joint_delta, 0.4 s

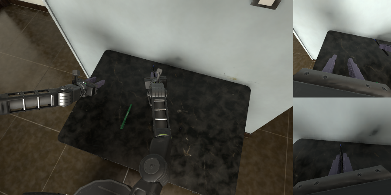R joints 15 88 52 38 105 -23 -4, 873 -68 50, 73 32 -61, 41 -91 1, 9. L joints 33 47 41 103 58 -32 84, 709 184 113, 73 -5 -68, -6 -100 0, 40. Torso joints 518. Camera 297 -273 1010, 40 18 -90, 33 -94 -4

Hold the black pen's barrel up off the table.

R621373473745450572549491 L437513506554505469499494
